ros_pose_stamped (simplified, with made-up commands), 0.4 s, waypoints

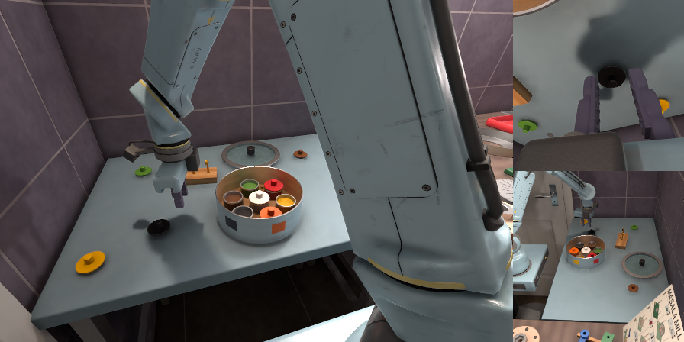R 441 226 99, 0 -1 -100, -97 22 0, 28. Camera 17 188 402, 81 -24 -53, -28 -96 0
pose: {position: {x: 0.4412, y: 0.2262, z: 0.0994}, orientation: {x: 0.623, y: -0.782, z: 0.002, w: 0.002}}
gripper: {position: 0.0278}

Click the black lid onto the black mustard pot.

pose: {position: {x: 0.4575, y: 0.2849, z: 0.0629}, orientation: {x: 0.620, y: -0.785, z: -0.001, w: 0.000}}
